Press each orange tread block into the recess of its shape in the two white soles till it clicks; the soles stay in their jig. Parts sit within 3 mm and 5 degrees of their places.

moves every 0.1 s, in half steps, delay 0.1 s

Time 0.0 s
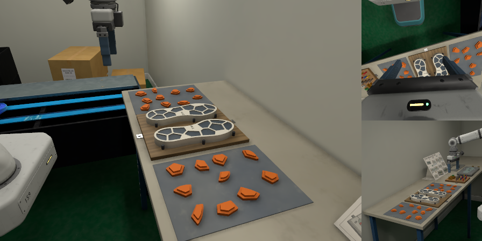C529 R451544417500600499489500599110e373469369

hold
B502500504
B507500515
B515500531
R501502503 B522501549
B528501566
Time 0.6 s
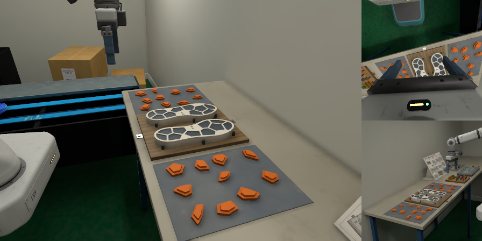C529 R454544423500600500484500599110e379469371

R499500502 B532502580
B536503591
B538504600
B539505602
B537506598
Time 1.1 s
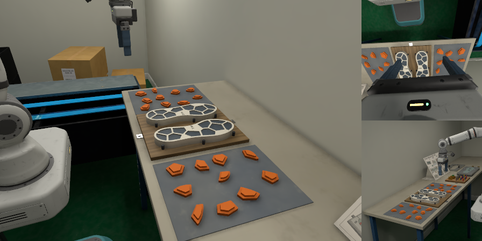C529 R456544448500600499461500592110e395469380

R499500502 B534507591
B528508576
R499498497 B522510556
B515511534
R501500498 B507512514
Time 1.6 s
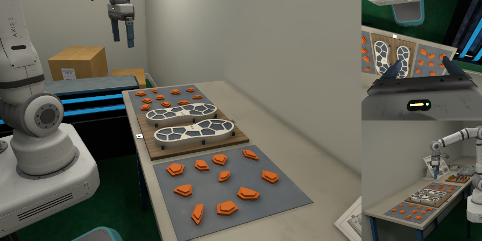C529 R449545470500600499440501580110e407469389

R502498494
hold
hold
hold
hold
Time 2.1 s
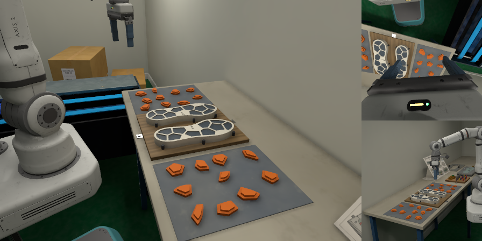C529 R449544469500600499440500580110e407469388

hold
hold
R502504501500500500460 B500500500
R507522505500504500460
R510544506500508500460
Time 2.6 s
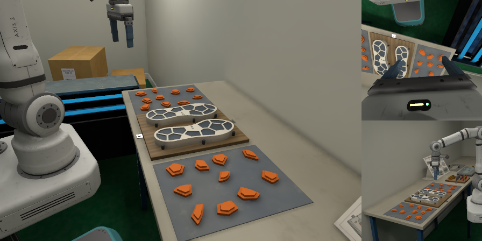C529 R449545469500600499440500580103e406469388

R524568516500512500460
R529586520500516500460
R527596519500518500464
R529602518500520500500
R531606519501522498500
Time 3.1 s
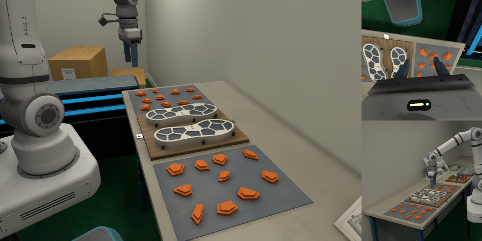C529 R457570474499600499454501589053e415471402

R529606520501522498500
R527606519500522500500
R526604517502520501500
R519594512503518499500
R512578507501516498500
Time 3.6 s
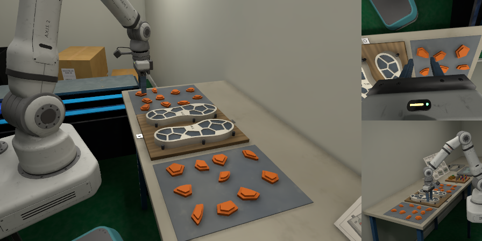C529 R464598479500600499472500596044e427477420

R507554505500510500500
R503536503500506500500
R500516500
R500504500
hold
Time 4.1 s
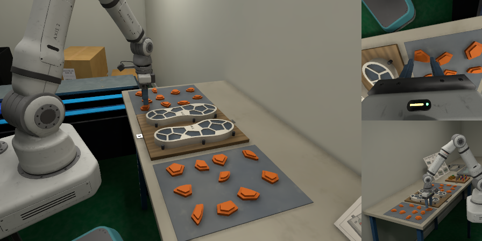C529 R464607479500600499477501597044e431481426

hold
R500510500
R500520500
R502522501
R502516501
R500512500
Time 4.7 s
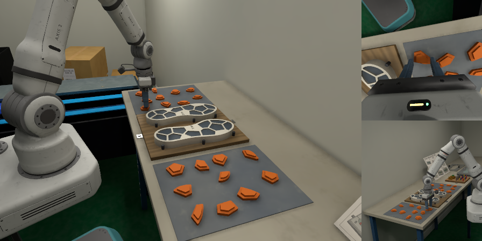C529 R465611480500600499477501597044e432482428

R498510499501500498483
R500508500
R500504500
hold
hold
